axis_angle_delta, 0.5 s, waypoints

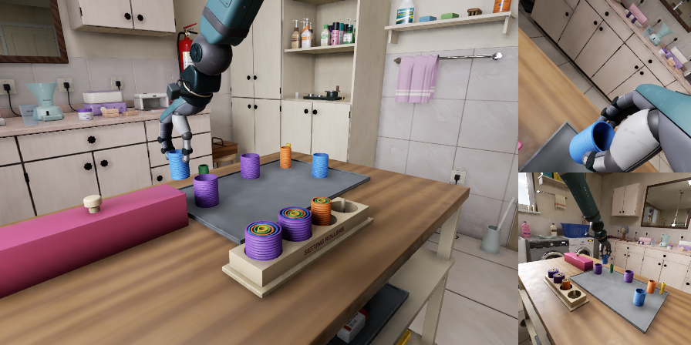R 760 116 106, 1 0 -100, 99 14 1, 38, tips 16 21 124, 24 73 126, 7 74 125. Camera 138 417 274, 72 -62 -30, -66 -75 -2

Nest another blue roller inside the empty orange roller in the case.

position: -9.0 -2.6 4.3; rotation: 0.06 0.23 -0.97 1.4; gripper: 2.3; thumb: 0.0 0.8 -0.1; index: 0.0 -0.4 -0.1; middle: 0.0 -0.4 -0.1
